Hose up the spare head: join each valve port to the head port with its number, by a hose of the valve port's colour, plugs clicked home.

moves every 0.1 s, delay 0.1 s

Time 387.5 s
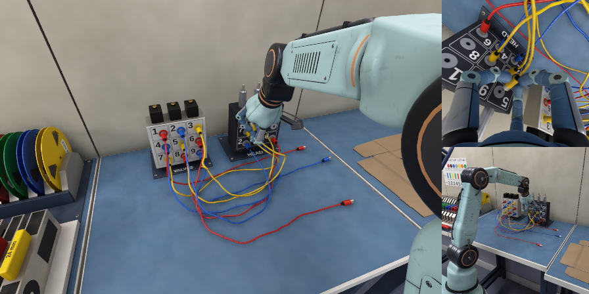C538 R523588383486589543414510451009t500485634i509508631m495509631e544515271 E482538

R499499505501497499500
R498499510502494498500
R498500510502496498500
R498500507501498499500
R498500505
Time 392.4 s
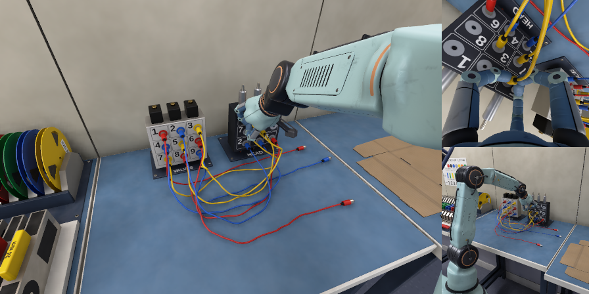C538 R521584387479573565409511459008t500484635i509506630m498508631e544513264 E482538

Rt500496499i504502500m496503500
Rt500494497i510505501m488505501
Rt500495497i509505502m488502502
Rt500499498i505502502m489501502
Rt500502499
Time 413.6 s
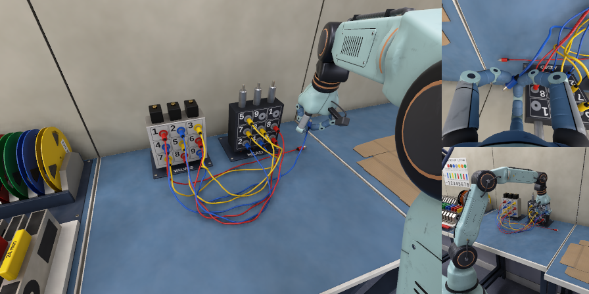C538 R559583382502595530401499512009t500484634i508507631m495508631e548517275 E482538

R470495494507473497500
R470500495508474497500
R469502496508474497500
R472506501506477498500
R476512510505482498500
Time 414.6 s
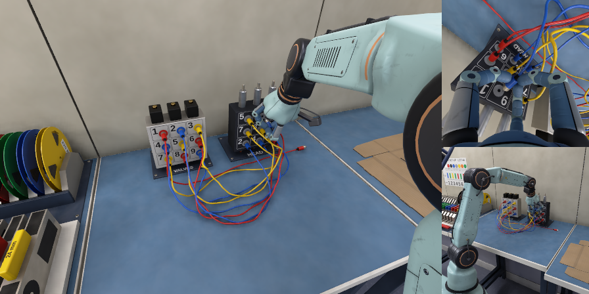C538 R535588386486589543413510451009t500484634i509508631m495508631e545516273 E482538

hold
R500500500
hold
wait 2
R498500505501498499500
R497500509502496499500
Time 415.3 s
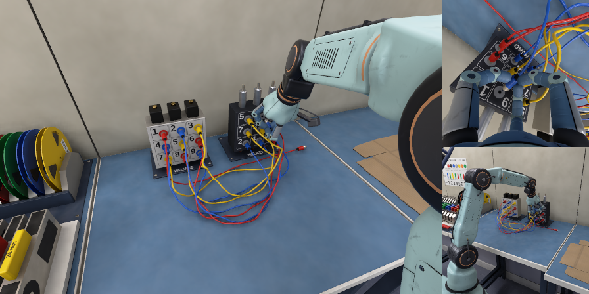C538 R535588387486589543414511450009t500484634i509507631m495508631e545517274 E482538

R498500509
R498500506501499500500
R498500505
R498500504
R498498503502501501500t500509495i495495496m503493497
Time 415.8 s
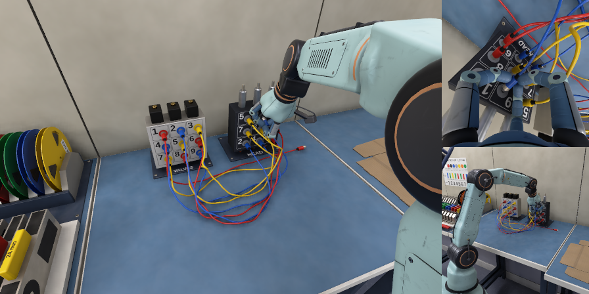C538 R534588390485588544415512448009t500484634i509508632m495508631e545518277 E482538

R498496502503502502500t500509494i494494495m503493496
R499494502504502503500t500510494i493493494m504492495
R499494501505502503500
R498494501506502504500
R498494501507503504500
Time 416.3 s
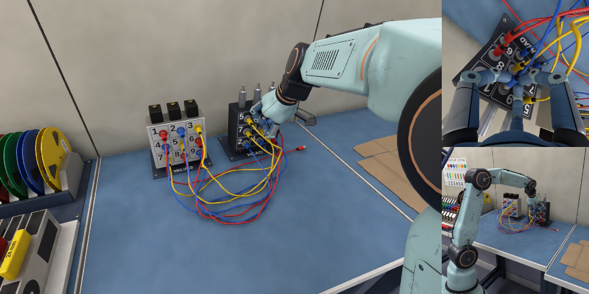C538 R534587390483585550413511452009t500484634i510507632m495508631e545516274 E482538

R498494501507503504500
R497494501507503504500
R498495501507503504500
R499496501507503504500
R499496501505502503500
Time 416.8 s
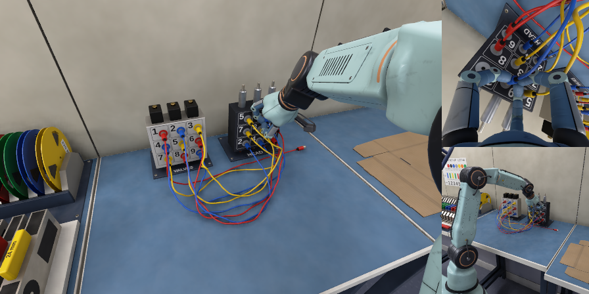C538 R533585390480575562409510459009t500484635i509507630m495509631e545514267 E482538

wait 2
R499499502t500513491i491493494m507490492
R498499502t500520485i483488485m515486483
Rt500526478i476484475m521482473
R497499502
hold
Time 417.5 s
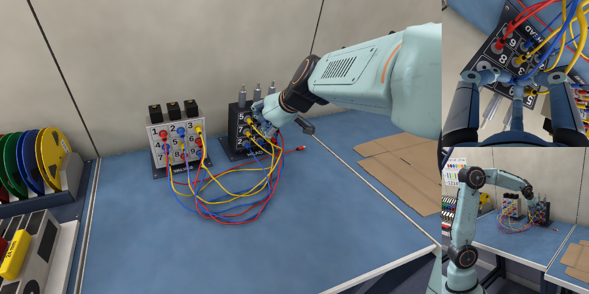C538 R533584390479574564409509460008t500484635i508507630m497508631e545514266 E482538

hold
hold
R497500502501499500500
R496501502502499500500
R495501505
R494500508t500527477i476484474m521482473
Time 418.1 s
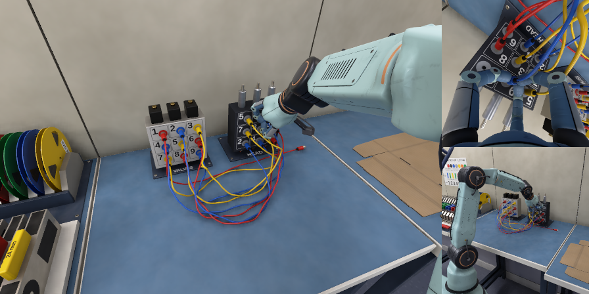C538 R532585390479573565409510460008t500484635i508506630m497508631e545514266 E482538

R494499511
R493499512
R493499511
R493500512
R493500512
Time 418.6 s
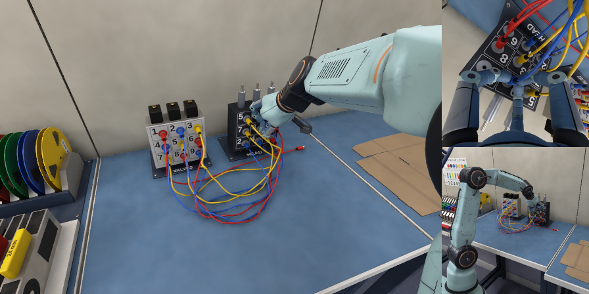C538 R532585393479574565409509460008t500484634i509506630m497508630e545514269 E482538

hold
R493500512501499500500
hold
hold
R494500506
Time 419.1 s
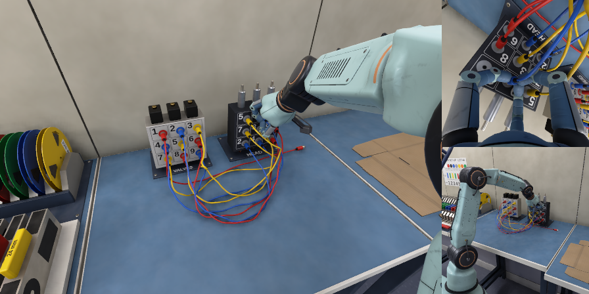C538 R532585393479573565409509460008t500484634i509506630m498508630e545514269 E482538

R496500501
R497500499
R497500499
R497500499
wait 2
Rt500525480i477486478m519485477
